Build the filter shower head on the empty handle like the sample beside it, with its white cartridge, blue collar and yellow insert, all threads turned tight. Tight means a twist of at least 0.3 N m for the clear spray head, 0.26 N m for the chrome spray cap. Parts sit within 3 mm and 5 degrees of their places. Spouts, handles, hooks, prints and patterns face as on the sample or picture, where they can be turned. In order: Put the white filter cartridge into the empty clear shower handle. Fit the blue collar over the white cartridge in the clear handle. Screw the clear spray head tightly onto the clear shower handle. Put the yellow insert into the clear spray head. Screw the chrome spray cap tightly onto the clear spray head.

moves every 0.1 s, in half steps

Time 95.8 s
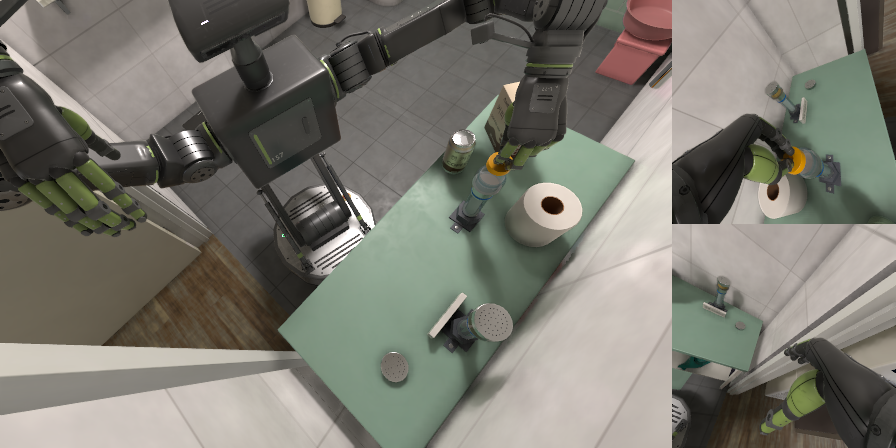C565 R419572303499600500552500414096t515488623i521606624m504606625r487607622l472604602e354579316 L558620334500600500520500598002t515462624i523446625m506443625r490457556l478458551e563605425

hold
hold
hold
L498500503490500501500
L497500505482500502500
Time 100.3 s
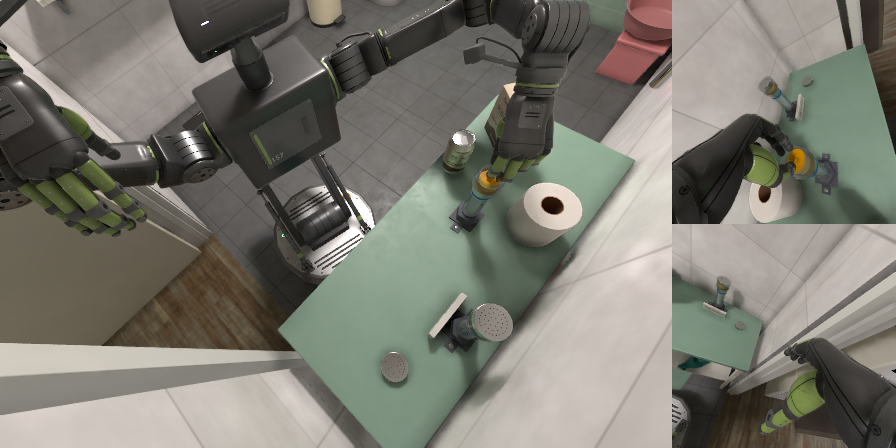C565 R419572303499600500552500414096t515488623i521606624m504606625r487607622l472604602e354579316 L557628333500600500520500598018t515470625i524437625m506436625r490461565l479461559e564608427

L491486484500498500500t500529500i500473501m500475501r500499501
L481482468500494500500i500477500m500477500
L470480451500490500500
L458486433500488500500
L450494421500486500500e486460435
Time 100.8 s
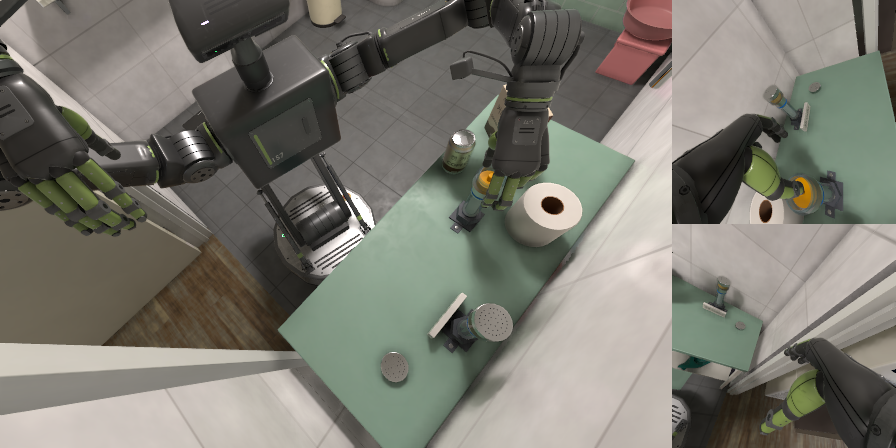C565 R419572303499600500552500414096t515488623i521606624m504606625r487607622l472604602e354579316 L549624321500600500512500599071t515497625i524410625m507410625r490460566l479461559e563602417

L447504414500486500500e481460427
L446512411498484499500e478466425
L447522414498484499500e475474423
L446526416500484500500e471478421
L447530417500484500500e467484420
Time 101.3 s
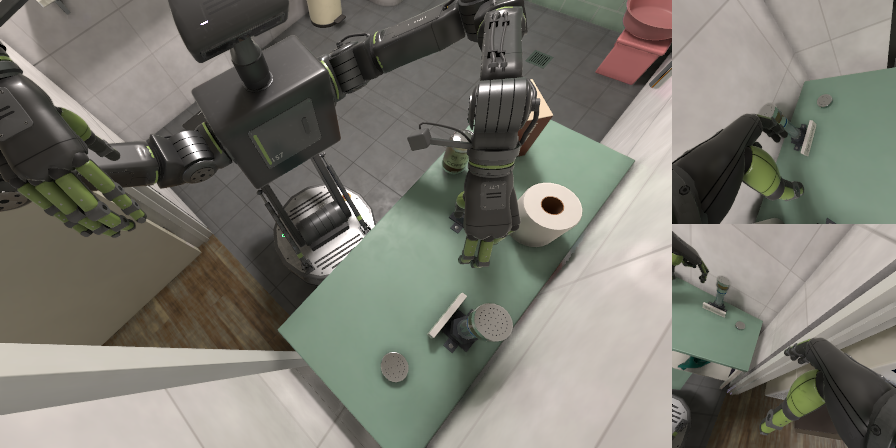C565 R419572303499600500552500414096t515488623i521606624m504606625r487607622l472604602e354579316 L535630297500600501497499600072t515497625i524410625m507410625r490460566l479461559e556593397

L449534418498486499500e464488421
L451538419498486499500e460494420
L451540422497484501500e455498419
L451544422499484502500e452506420
L452546424500484500500e448510419
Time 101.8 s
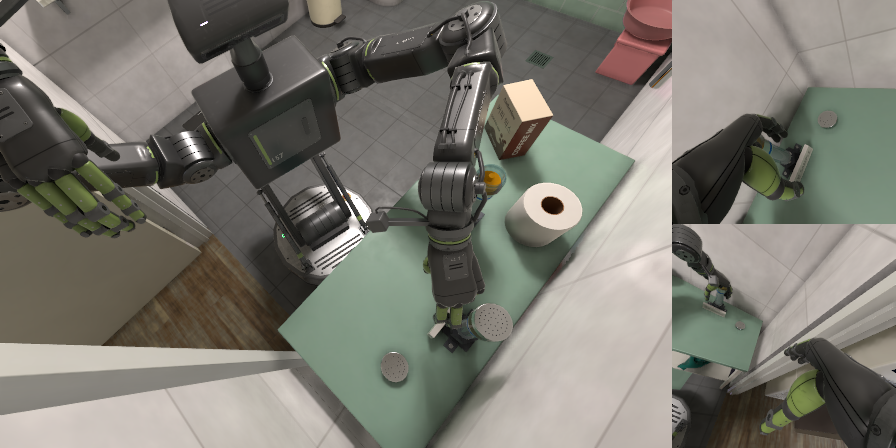C565 R419573302499600500552500414096t515488623i521606624m504606625r487607622l472604602e354579316 L521641275499600501483499599072t515497625i524410625m507410625r490460566l479461559e545592374

L454550426498484499500e444516422
L455554427498484499500e440526424
L456556429498484499500e436534426
L459558432498484499500e434540429
L463562437498486499500
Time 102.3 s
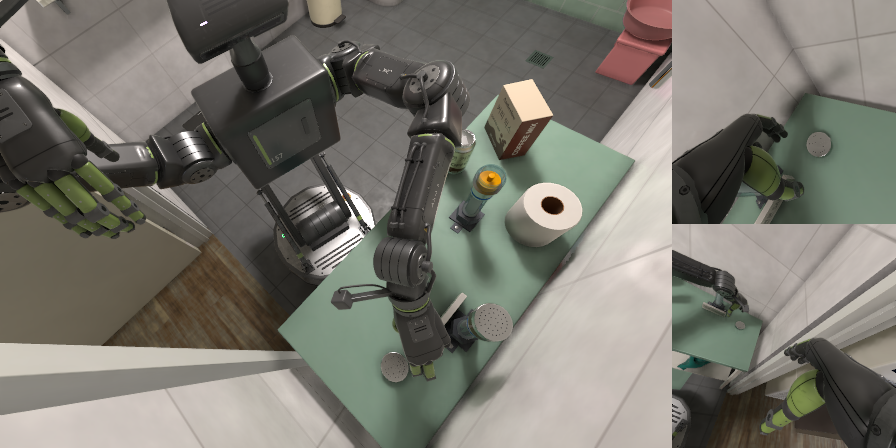C565 R418573302499600500552500414096t515488623i521606624m504606625r487607622l472604602e354579316 L509657255500600501469500595072t515497625i524410625m507410625r490460566l479461559e528600353

L467564444497486501500e444562443
L475560459499488502500e458570455
L483550472500490500500e470566470
L491538484498492499500e480548479
L494528494e490534486
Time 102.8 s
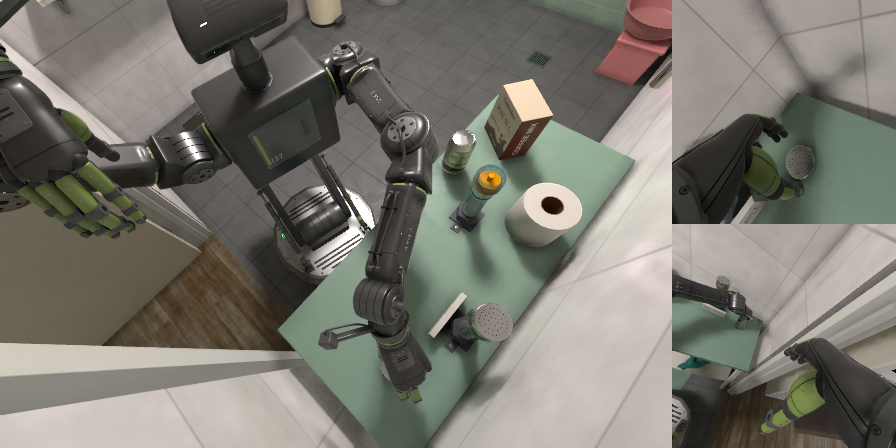C565 R419573302499600500552500414096t515488623i521606624m504606625r487607622l472604602e354578316 L504671246500600500460500592072t515497625i524410625m507410625r490460566l479461559e518616343

L498516499498498499500
L499510502500498500500
L501504503500498500500
hold
hold
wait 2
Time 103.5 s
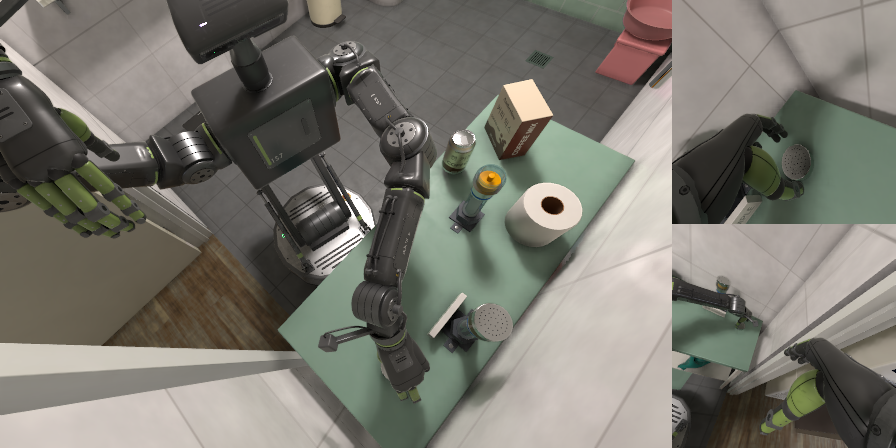C565 R419573302499600500552500414096t515488623i521606624m504606625r487607622l472604602e354578316 L503673246500600500459500591072t515497625i524410625m507410625r490460566l479461559e517619342

L502496504
L504496505
hold
hold
hold
L499504504e503510499
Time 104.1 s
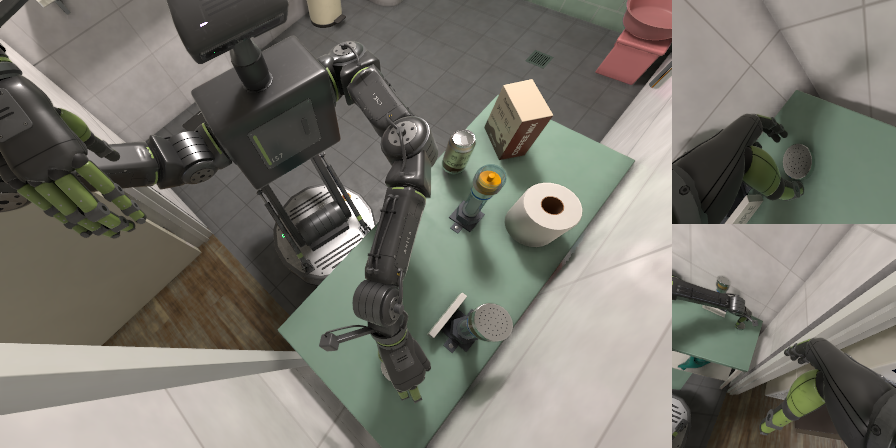C565 R419573302499600500552500414096t515488623i521606624m504606625r487607622l472604602e354578316 L504673246500600500459500591072t515497625i524410625m507410625r490460566l479461559e518619342

L497512505e504516501
L497522505e506526499
L498526506e507532497
L499522504e504524501
L499516504e501518498
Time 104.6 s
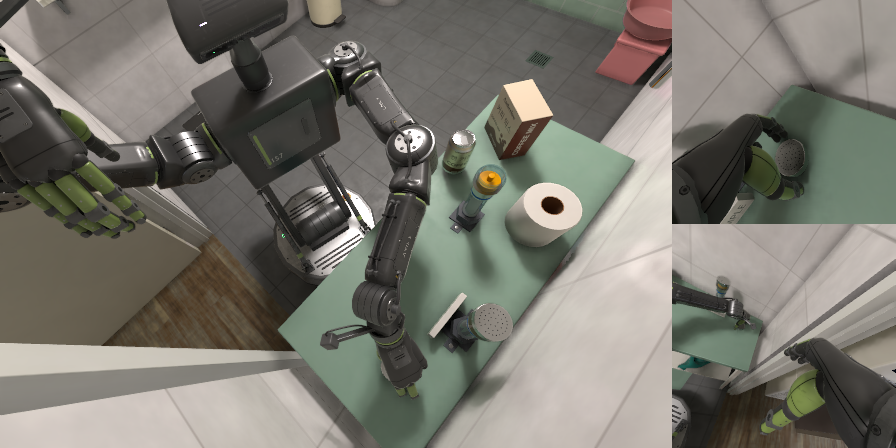C565 R419573302499600500552500414096t515488623i521606624m504606625r487607622l472604602e354579316 L503679246500600500459500591072t515497625i524410625m507410625r490460566l479461559e519625342

L501508503e499516497
L501506503e500514500
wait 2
L501498503
hold
Lt500495500i500506500m500506500
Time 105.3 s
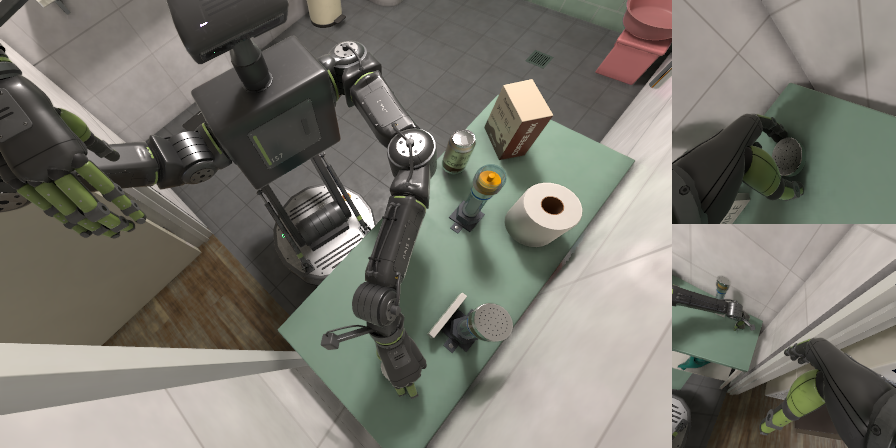C565 R419573302499600500552500414096t515488623i521606624m504606625r487607622l472604602e354578316 L503680246500600500459500591072t515497625i524410625m507410625r490460566l479461559e520627342

Lt500489500i500511500m500512500
Lt500493500i500506500m500507500
Lt500494500i500503500
Lt500487499i499506500m500505499r500500497l500499498
Lt501478497i499511499m499510498l501500497
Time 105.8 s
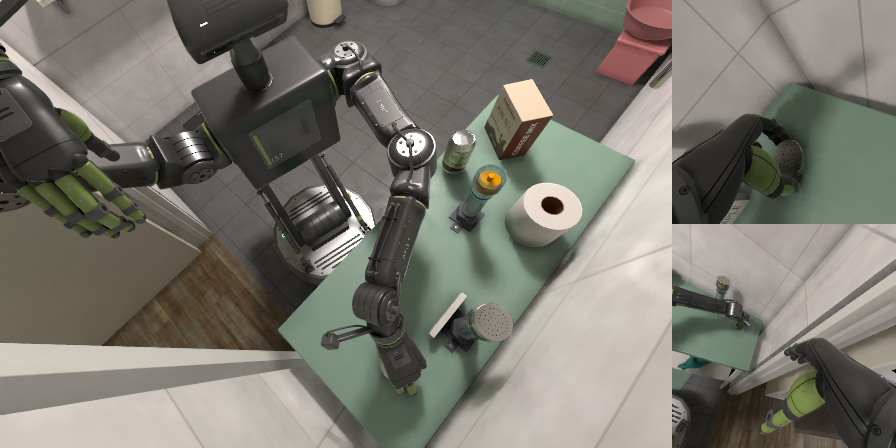C565 R419573302499600500552500414096t515488623i521606624m504606625r487607622l472604602e354578316 L503681246500600500459500591055t515488625i524418625m507418625r490460565l479461559e520627342

L501496503t501479497i499511499m499511498r500500497l501500497
L501488503500496500500t502477496i499514498m500513497r500500497l501499497
L501478503500492500500r500500497l501500497e494502498
L501464503500486500500r500500497l500500498e488496497
L502450504500480500500r500500497l500500498
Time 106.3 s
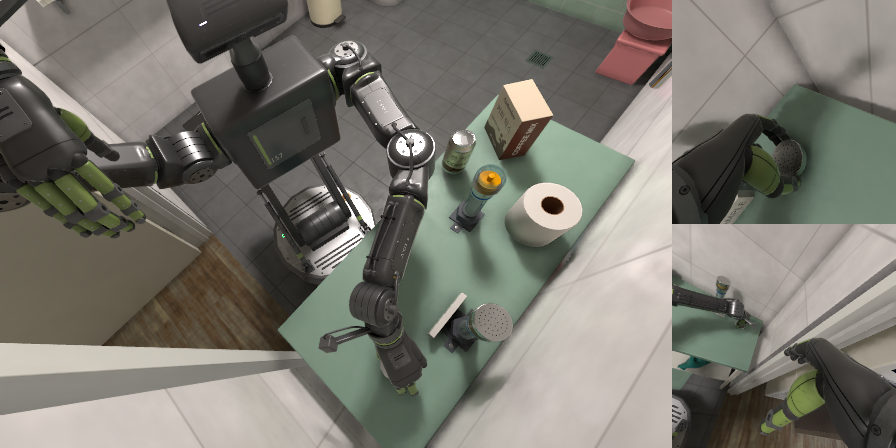C565 R419573302499600500552500414096t515488623i521606624m504606625r487607622l472604602e354578316 L503677246500600500454500589053t515487624i524420625m507419625r490460560l479461554e519626342

L504428508500474500500
L507414512500468500500
L509410518500466500500r500499498l500499498
L512410525500464500500
L519412532500464500500
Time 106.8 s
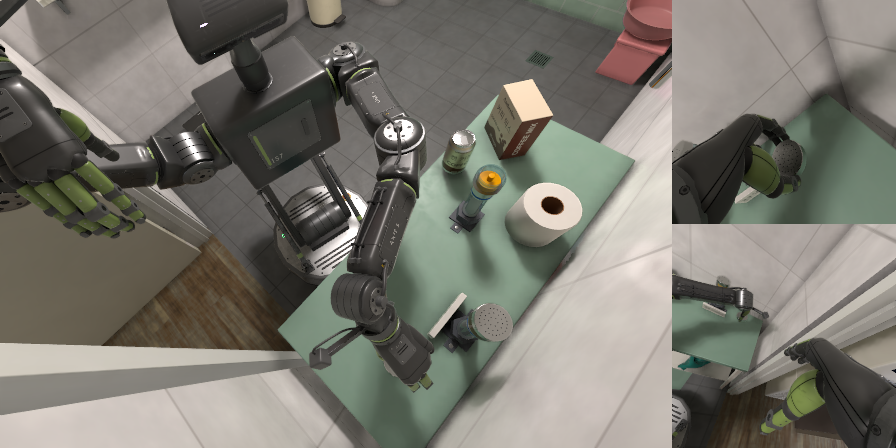C565 R418573302499600500552500414096t515488623i521606624m504606625r487607622l472604602e354579316 L505655250500600500430500572053t515487624i524420625m507419625r491459557l479460552e513616341

L525416541500462500500r499499499l500499499
L532422550500462500500
L534430557500464500500e515452520
L539440564500464500500m499512498r500498499e527454525
L540446570500464500500e532458528
